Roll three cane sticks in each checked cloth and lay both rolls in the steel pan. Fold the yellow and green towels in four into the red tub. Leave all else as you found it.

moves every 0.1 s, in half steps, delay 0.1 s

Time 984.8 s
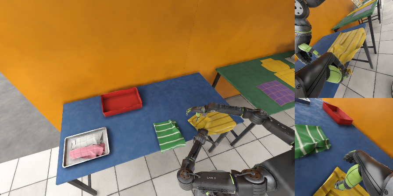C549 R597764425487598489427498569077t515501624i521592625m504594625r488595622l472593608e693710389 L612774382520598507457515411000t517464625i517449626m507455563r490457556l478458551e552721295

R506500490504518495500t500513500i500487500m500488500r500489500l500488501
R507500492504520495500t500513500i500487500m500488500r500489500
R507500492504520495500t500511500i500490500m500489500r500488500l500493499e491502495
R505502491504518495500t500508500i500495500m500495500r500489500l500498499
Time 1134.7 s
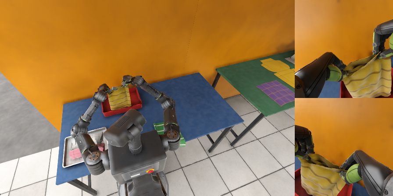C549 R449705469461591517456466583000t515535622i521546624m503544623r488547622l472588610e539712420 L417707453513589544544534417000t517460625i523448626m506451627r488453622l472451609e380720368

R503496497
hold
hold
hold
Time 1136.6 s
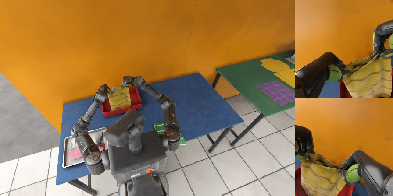C549 R449708471461591517455466583000t515535622i521546624m503544623r488547622l472588610e539713420 L417710456513589544544534417000t517460625i523448626m506451627r488453622l472451609e380721368

R493504517 L495504519
R493504519502502501500 L492506520502502501500
R495504519 L491506522e501496503
R495506519502502501500 L493506523504502501500
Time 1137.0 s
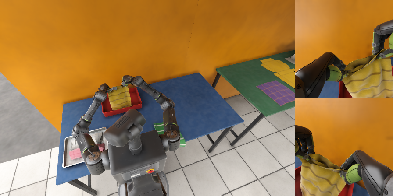C549 R447709476461590518456465583000t515535622i521546624m503544623r488547622l472588610e537714420 L415712460513589544543535417000t517460625i523448626m506451627r488453622l472451609e381722369

R495508519504504501500 L493506523504502501500
R495510519504504501500 L493508523504502501500
R494510521504504501500 L492508525504504501500
R494508521504504501500 L493510523504504501500
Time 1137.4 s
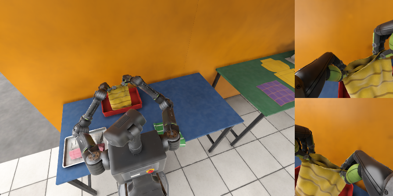C549 R446712481461590521459463583000t515535622i521546624m503544623r488547622l472588610e534715420 L413714466513588546541538417000t517460625i523448626m506451627r488453622l472451609e381722369

R495510519 L491510522504504501500
R496510516504502501500 L492508520
R495510513504504501500 L495508519504502501500
R495510513503504503500 L495510517504504501500
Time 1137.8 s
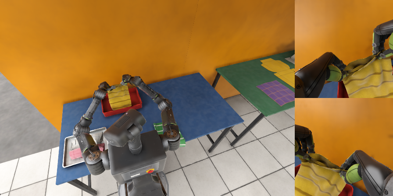C549 R444714485461589523461461583000t515535622i521546624m503544623r488547622l472588610e532715420 L412717471514587547539539416000t517460625i523448626m506451627r488453622l472451609e382723370

R497510514504504501500 L494512515504504501500
R498512512504504501500e496500500 L496510516504502501500
R496510509 L497510514504502501500
R500504504502502501500
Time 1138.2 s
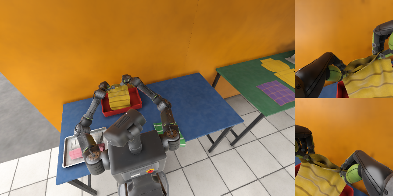C549 R443717489460588527464458583000t515535622i521546624m503544623r488547622l472588610e531716419 L410720475514586549536542417000t517460625i523448626m506451627r488453622l472451609e383724370

L500500500
hold
R501498498
hold
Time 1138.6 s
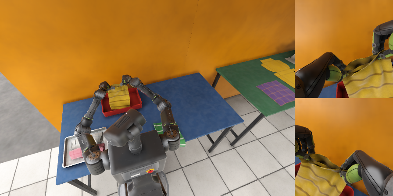C549 R443718490460588528464458583000t515535622i521546624m503544623r488547622l472588610e531716419 L410721477514586550536542417000t517460625i523448626m506451627r488453622l472451609e383724370

L501498498
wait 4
R498498506500494500500 L501496498500496500500
R495498513500490500500 L500496500502492501500
R493496517501490503500 L500496504502490501500
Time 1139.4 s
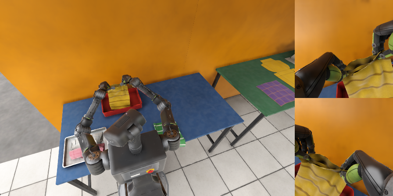C549 R443718490460588527463458583000t515535622i521546624m503544623r488547622l472588610e531716419 L410721477514586550537542417000t517460625i523448626m506451627r488453622l472451609e384724370

R493496517501490503500 L500498504502490501500
R494496515502488501500 L500498506502490501500
R494496515504490501500 L499500508502490501500
R496502516 L496502511
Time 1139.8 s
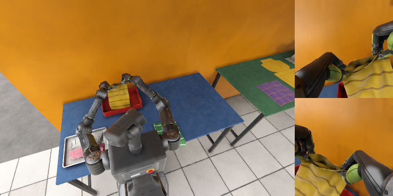C549 R441718494457587524456457579000t515535622i521546624m503544623r488547622l472588610e528714420 L409721478509585552542544421000t517460625i523448626m506451627r488453622l472451609e386725371

R496510516503502503500 L494508515503500503500
R497514514506504502500 L493514519505504504500
R496520511506504502500 L494518521504504501500
R496520511504506501500 L495518519504506501500
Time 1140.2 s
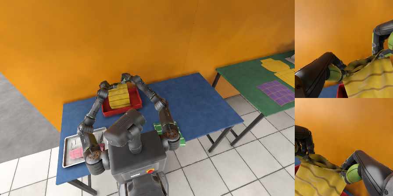C549 R439721499456586526457454578000t515535622i521546624m503544623r488547622l472588610e525715419 L408723483507584554542546422000t517460625i523448626m506451627r488453622l472451609e388725373

R498518512504506501500 L495518519504506501500
R498518510504506501500 L493520519504506501500
R499522508502508501500 L495520517504506501500
R499520508504508501500 L496520516504508501500
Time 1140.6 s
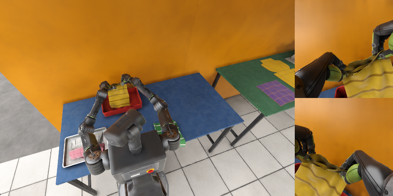C549 R439725502456585530460452578000t515535622i521546624m503544623r488547622l472588610e524717419 L406727487509583555539548421000t517460625i523448626m506451627r488453622l472451609e389726373

R499520508504506501500 L497520514504508501500
R500520506501504503500 L496520511
R499520504501504503500 L498520510502504501500e503498503
R500520504502504501500 L498520510504504501500
